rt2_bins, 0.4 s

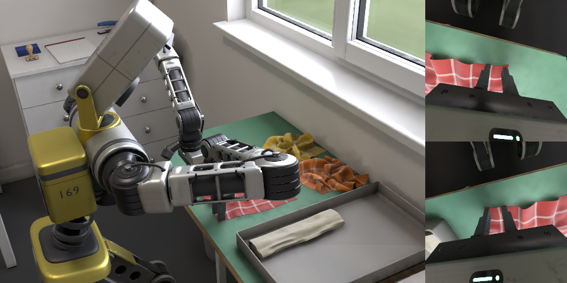R 300 -87 14, 0 0 -100, 1 100 0, 25. L 304 83 14, 0 -1 -100, 1 100 -1, 25. Base. Camera -151 -1078 875, 35 79 -50, 90 -44 -5

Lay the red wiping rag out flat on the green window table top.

0 126 121 128 129 128 128 168 126 135 128 129 127 128 168 128 128 128
